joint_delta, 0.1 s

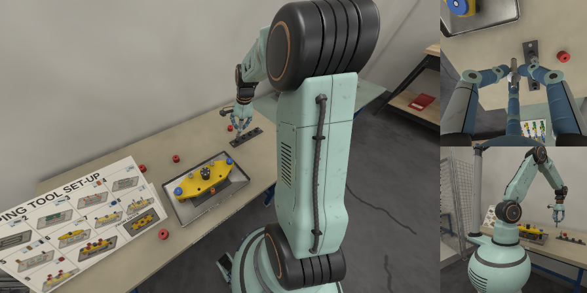R joints 27 19 102 4 52 13, 426 -217 184, 1 -1 -100, 74 -67 1, 16, tips 0 -16 146, 14 8 146, -14 8 146. Torso joints 287. Base. Camera 35 166 694, 53 -37 -77, -57 -82 0

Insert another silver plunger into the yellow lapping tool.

R463446586498471536485t500514493i482490490m518489489 B500500500
